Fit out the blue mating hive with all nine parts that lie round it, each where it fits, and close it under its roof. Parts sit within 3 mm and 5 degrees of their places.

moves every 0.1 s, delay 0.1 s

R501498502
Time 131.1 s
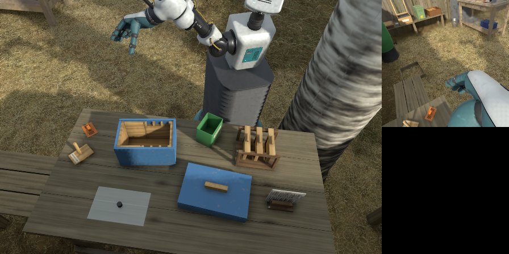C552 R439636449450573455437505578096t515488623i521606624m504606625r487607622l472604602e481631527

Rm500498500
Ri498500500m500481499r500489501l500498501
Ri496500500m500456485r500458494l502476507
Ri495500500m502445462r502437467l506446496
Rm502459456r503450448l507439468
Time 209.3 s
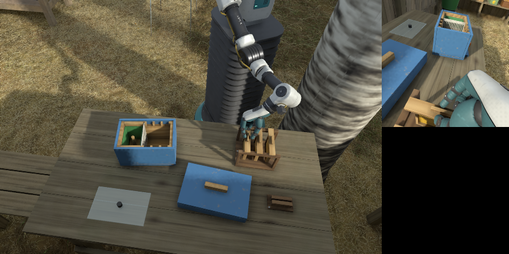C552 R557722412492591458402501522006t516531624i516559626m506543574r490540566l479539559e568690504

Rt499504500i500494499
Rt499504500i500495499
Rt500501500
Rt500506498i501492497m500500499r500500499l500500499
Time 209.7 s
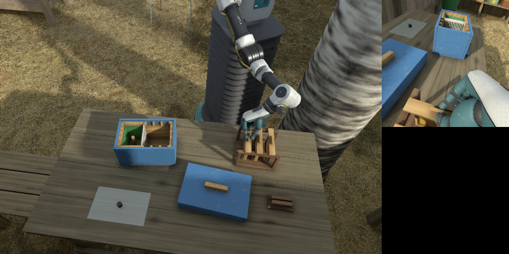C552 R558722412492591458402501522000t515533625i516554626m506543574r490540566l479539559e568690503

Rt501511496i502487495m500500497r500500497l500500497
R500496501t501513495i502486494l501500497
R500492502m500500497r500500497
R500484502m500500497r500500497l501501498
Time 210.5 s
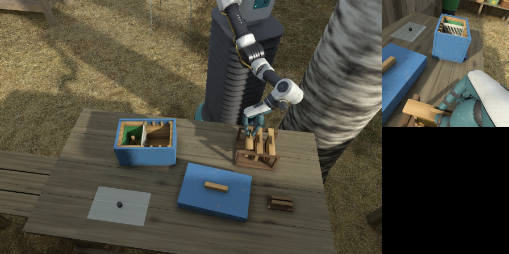C552 R558714412492591458402501522001t515532624i516553626m506543568r490540561l479539555e568689502

R499453502m500500497r500501498l500501498
R493454501500499500500
R485458502
R473464502500499500500m500501498r499501499l500501499
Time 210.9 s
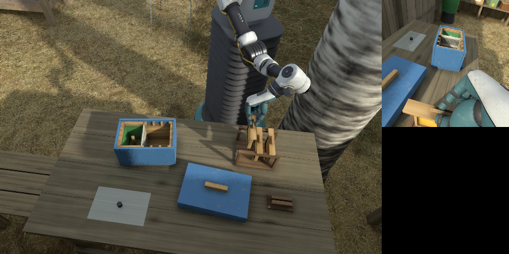C552 R557697412492591458402502521001t515532624i516553626m506544565r490541558l479540552e569683499

R462470502500499500500
R452478502500498500500
R446485503500498500500r500501499l500501499
R443491503500498500500
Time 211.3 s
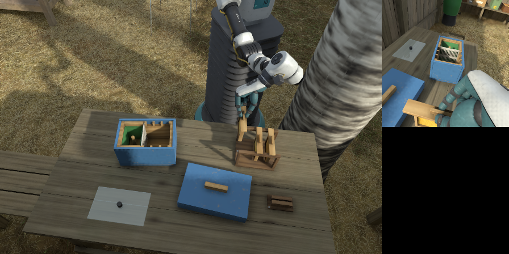C552 R543685412493591458402502520002t515532624i516553626m506545563r490541557l478541551e561683495

R442494503500498500500
R443495503500498501500
R443497503500498501500
R443498503
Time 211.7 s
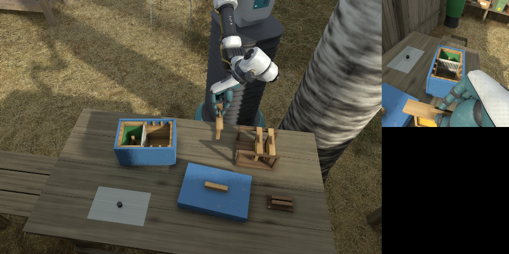C552 R520683413495591458401502517002t515532624i516553626m506545563r490542556l478542551e545686494

R442499503500498500500
R442499503
R442500504500498500500
R442501504500498500500
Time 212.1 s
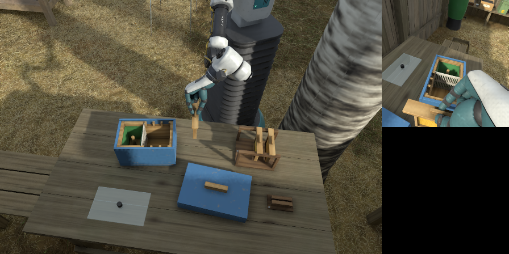C552 R498684414496591458401502514002t515532624i516553626m506545563r490542556l478542551e526687495

R442502503
R443503503499498501500
R444505503499498501500
R447507504500498500500
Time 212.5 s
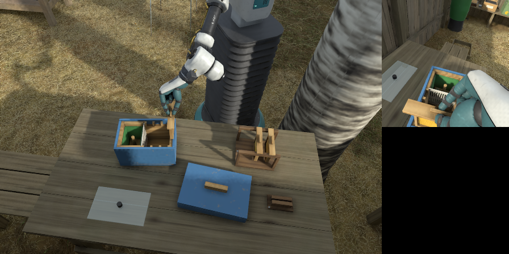C552 R475685415497591458401502511002t515532624i516553626m506545563r490542556l478542551e506685500

R454508503500498500500
R465507503
R478505502
R488503502
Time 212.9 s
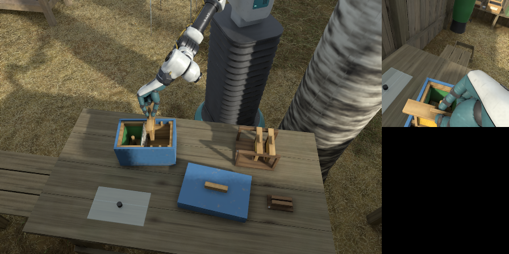C552 R458689416498591458400502509002t515532624i516553626m506545563r490542556l478542551e493681506

R496501502500499500500
hold
hold
hold
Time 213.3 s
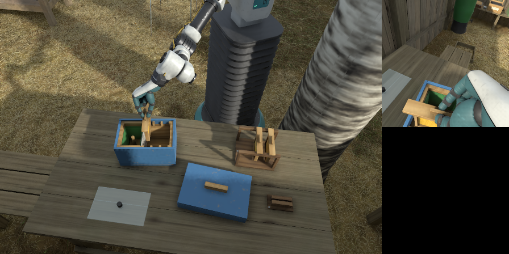C552 R453690416498591458400502508002t515532624i516553626m506545563r490542556l478542551e490681508

R500503501500501500500
R498510501500502500500
R498521501500502500500
R498530502
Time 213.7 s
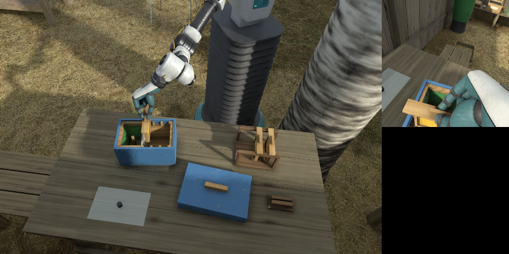C552 R452693416498591458400502509002t515532624i516553626m506545563r490542556l478542551e491681508

R500536502
R500538502
R501534501
R501529501
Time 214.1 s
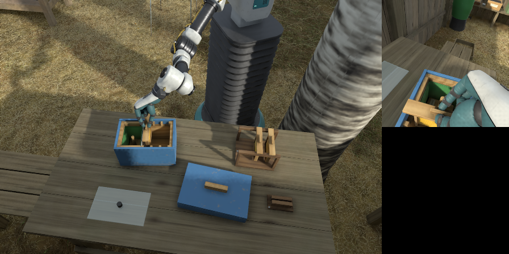C552 R452708416498591458400502510002t515532624i516553626m506545563r490542556l478542551e491686511

R501520502
R501512502
R501507502
R501506501
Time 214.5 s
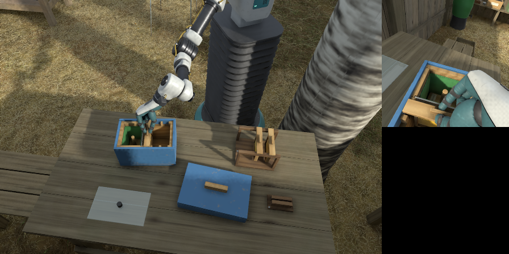C552 R452716416498591458400502510002t515532624i516553626m506545563r490542556l478542551e493689512

R501507501
R500507501
R500508502
R501508502
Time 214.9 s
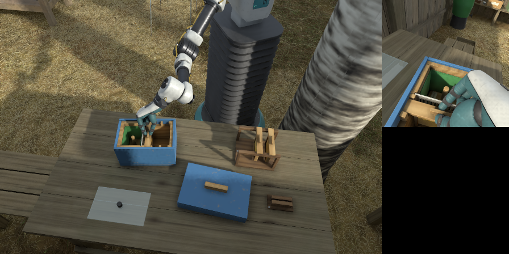C552 R452720416498591458400502510002t515532624i516553626m506545563r490542556l478542551e494690513

hold
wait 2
Rt501513497i502488496l500499501
Rt501508498i501496498m500501503r500498502l501498503
Rt501503500i500504500m500497506r500499505l501498506
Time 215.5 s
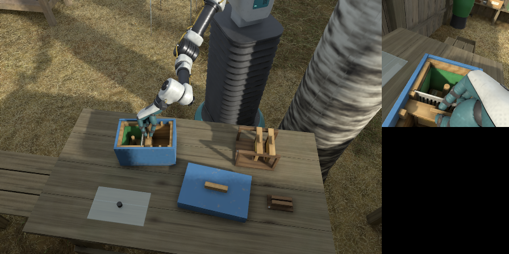C552 R452722416498591458400502510001t515533624i516553626m506545563r490542556l478541551e494691513

Rt501500500i499507500m500499506r500499509
Ri499507500l500499503
Rm500500502l500500502
R500497501500501500500m500500502r500500502l500500502
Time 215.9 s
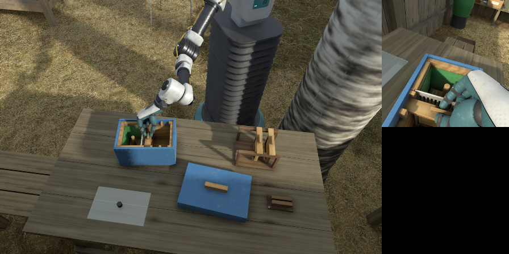C552 R452722416498591458400502510002t515533624i516557625m507544570r490540565l478539557e494691513

Ri499506501m500500502
Ri499506501m500500502
Ri499507501m500500502l501500501
R503493502500498502500t499491500i498518501m500500502
R509484502500494504500i498520501
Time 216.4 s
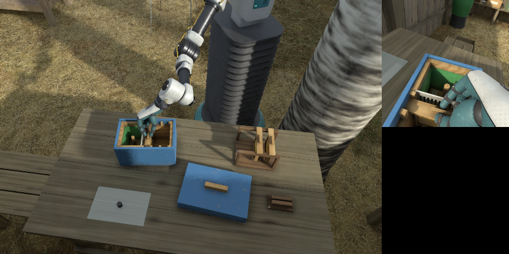C552 R452722416497591458401502510002t515533624i516558624m507543572r490540566l478540558e495691513

R519476502500488507500t500492500i498520500
R529474501501483510500i499511500
R539477499501478512500i500496500
R547481496501475514500i501491501
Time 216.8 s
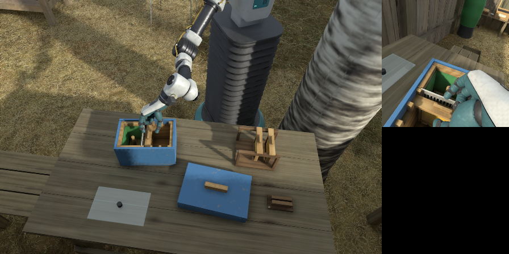C552 R458715416495591458400493497022t515524624i514579625m507543574r490540566l479540559e493692516

R551485495501474514500
R554488494501474515500
R554489494501474515500
R555491494501474515500
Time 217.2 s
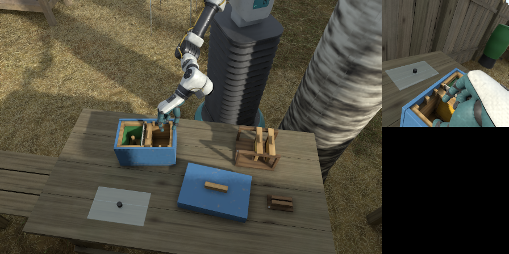C552 R477709413492590458410475464019t515523624i515571626m507543574r490540566l479540559e497699519

R551492495501475513500
R546493496500478512500
R536494497500483509500
R526496498500488506500
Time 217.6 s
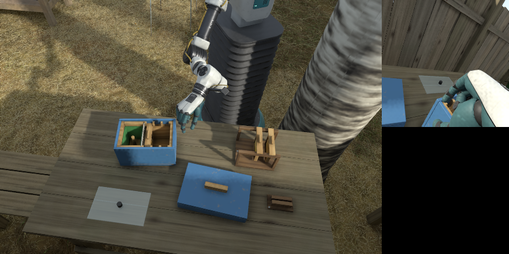C552 R497706411489589457433461437019t515523624i515570626m507543574r490540566l479540559e506705521

R515497499500493503500
hold
hold
R500498502500500500500
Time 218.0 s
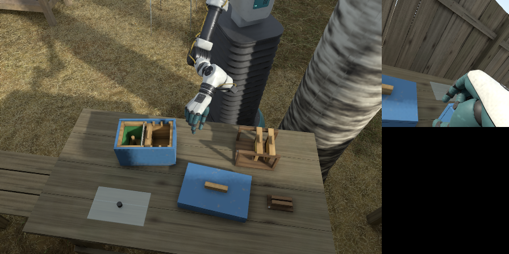C552 R504706410489589456443458430019t515523624i515570626m507543574r490540566l479540559e509707521

hold
hold
R501498501 B497496500
B491490501
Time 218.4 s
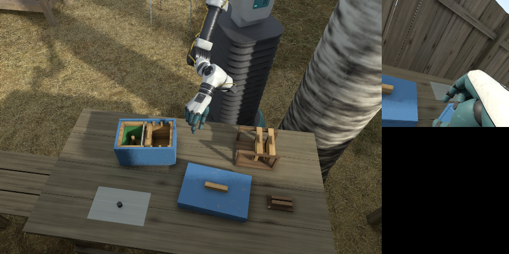C552 R504706410489589456443458430019t515523624i515570626m507543574r490540566l479540559e509707521

B484483501
B478478502
B474473502
B472471502
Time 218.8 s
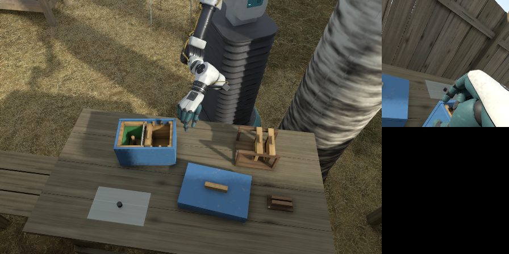C552 R495706414489589456443458429019t515523624i515570626m507543574r490540566l479540559e500707524

B472470502
B474472502
B477475502
B482480501
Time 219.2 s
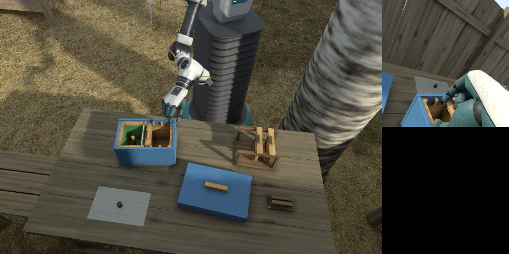C552 R480706420490589456443458429019t515523624i515570626m507543574r490540566l479540559e486707530

B487486501
B494493500
hold
hold
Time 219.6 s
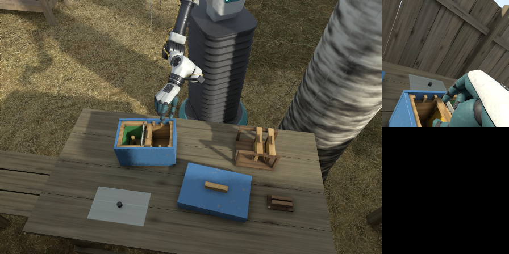C552 R473706423490589455444458429019t515523624i515570626m507543574r490540566l479540559e478707533

hold
hold
hold
hold
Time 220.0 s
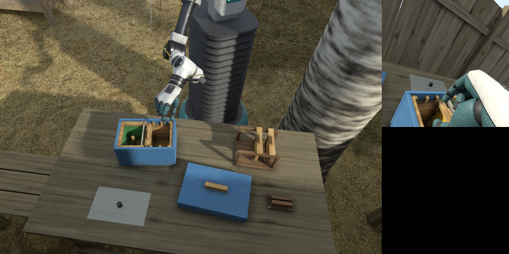C552 R474706422490589456444458429019t515523624i515570626m507543574r490540566l479540559e478707533

hold
hold
R506497498500497502500
R512496495500494504500
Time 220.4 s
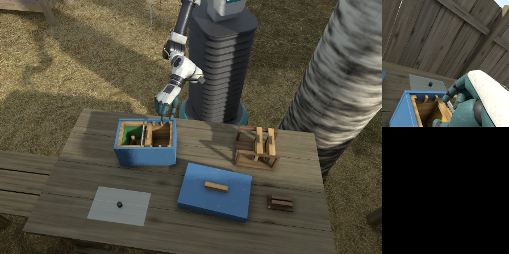C552 R474706422490589456444458429019t515523624i515570626m507543574r490540566l479540559e478707533

R522494489500489506500
R532492484500485508500
R542490478501480511500
R550488475501477513500
